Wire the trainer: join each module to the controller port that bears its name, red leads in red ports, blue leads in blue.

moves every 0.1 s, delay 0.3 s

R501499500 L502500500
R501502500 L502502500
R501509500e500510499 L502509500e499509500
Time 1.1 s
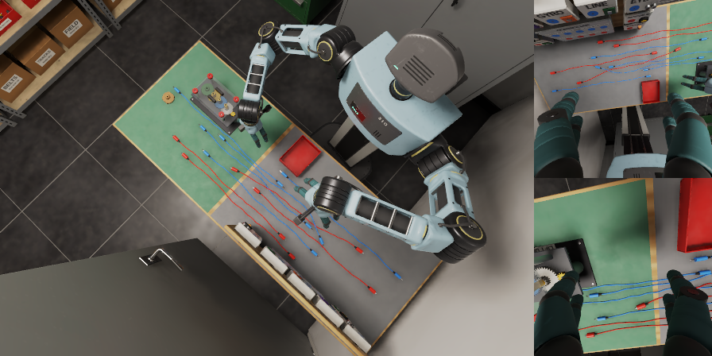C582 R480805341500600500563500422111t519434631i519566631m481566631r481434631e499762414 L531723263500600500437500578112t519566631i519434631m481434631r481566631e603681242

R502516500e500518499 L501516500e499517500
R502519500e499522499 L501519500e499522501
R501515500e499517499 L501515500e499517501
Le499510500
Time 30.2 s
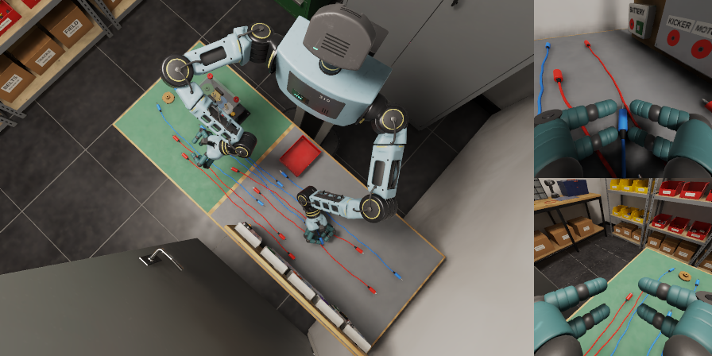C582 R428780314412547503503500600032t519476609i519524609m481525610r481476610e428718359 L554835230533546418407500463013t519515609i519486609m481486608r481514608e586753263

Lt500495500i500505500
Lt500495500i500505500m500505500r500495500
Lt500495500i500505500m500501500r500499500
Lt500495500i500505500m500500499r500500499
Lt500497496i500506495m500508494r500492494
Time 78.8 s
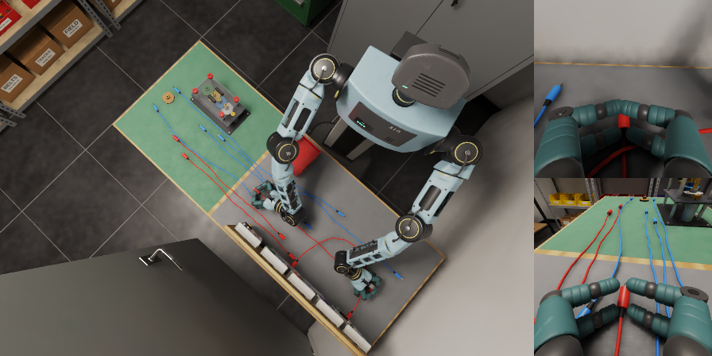C582 R483835284427548549555500583005t519490609i519511609m481512609r481487609e508759313 L606835181567547443435499424000t519503608i519494610m481491609r481511609e616759247

Rt500501498i500497497m500495497r500505497
Rt500500499i500499498m500497499r500503499
Rt500501499i500498499m500496499r500504499
R500500502
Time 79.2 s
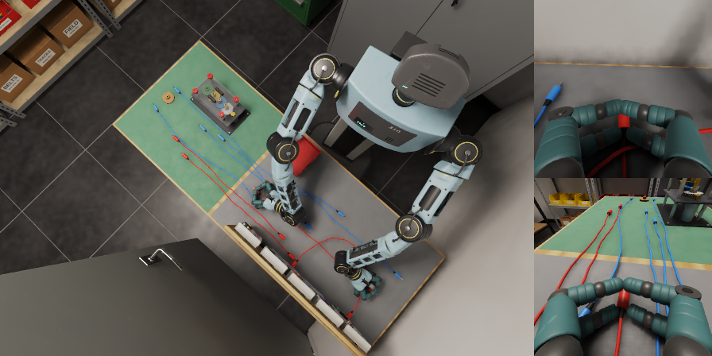C582 R483835284427548549555500583000t519494609i519507609m481512609r481487609e508759313 L606835181567547443435499424000t519503608i519494610m481491609r481511609e616759247

Ri500498499
R500498503m500498499 L501497502
R501494505 L503493503
R504487508 L507487506
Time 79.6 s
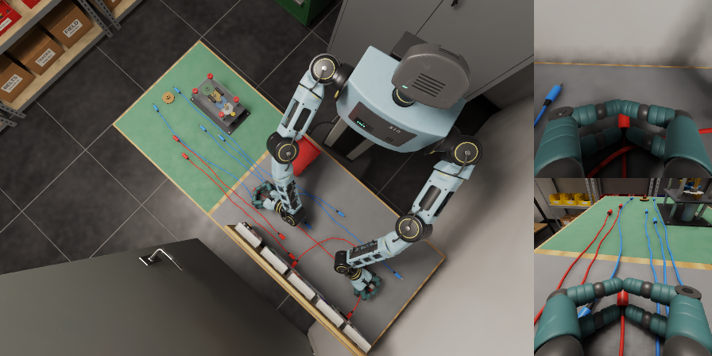C582 R483835284427548549555500583000t519494609i519507609m481510608r481489609e508759313 L606835181567547443435499424000t519503608i519494610m481491609r481511609e616759247

R508481513 L512480511
R513476519 L517475516
R517473524 L522472520
R521473529 L527472525
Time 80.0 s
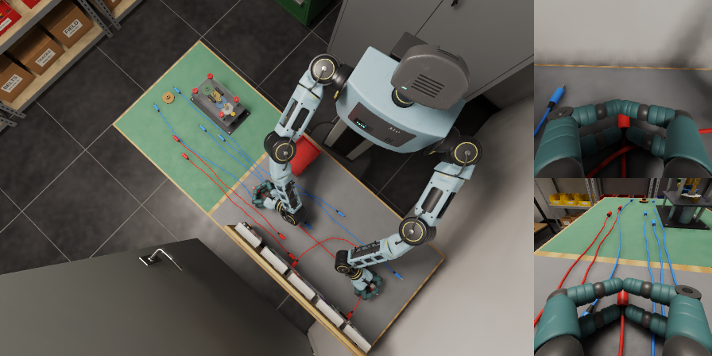C582 R484833285427548549555500583000t519494609i519507609m481510609r481489609e506757313 L607833182567547442435499424000t519503608i519494610m481491609r481511609e618757245

R526474534e484480506 L532473531500499499500
R531476539e490475500 L536476536
R535478543e496472495 L540477540
R534478543501500501500e500470492 L538478541500500499500
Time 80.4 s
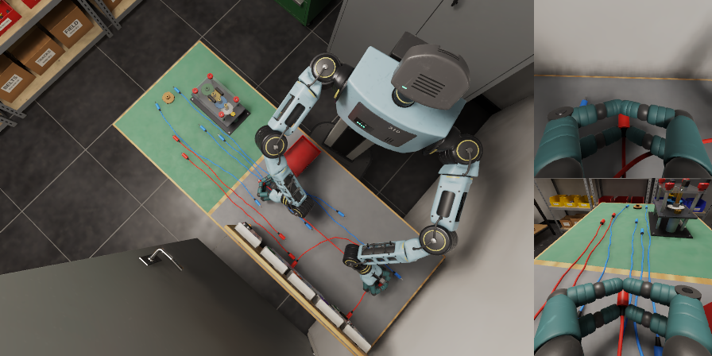C582 R490825293427548548555500584000t519494609i519507609m481510608r481489609e498751316 L614825189566548442434499425000t519503608i519494610m481491609r481511609e629747239

R527475538501499501500e502470492 L531475540500501499500t500484482i500525467
R513471524501495501500e501468495 L515471534500503499500t500486485i500522472m500523474r500476474e527487501
R495465506501489500500e501457496 L494464527500507499500t500489488i500520477m500521479r500478479e514493502
R479460491501484500500e498452501 L476459520500510499500t500492491i500516482m500518484r500481484e501485499
